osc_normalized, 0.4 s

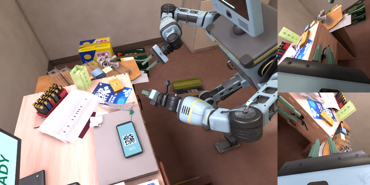R 595 -150 241, 85 12 -51, 49 -51 71, 28. L 643 -7 172, 46 -82 -35, -61 0 -79, 16. Camera 785 655 914, -11 -67 -73, -97 24 -8

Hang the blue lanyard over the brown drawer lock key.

[0.000, 0.000, 0.000, 0.000, 0.000, 0.000, 0.48, -0.223, 0.367, 0.224, -0.001, 0.004, 0.000, 0.71]
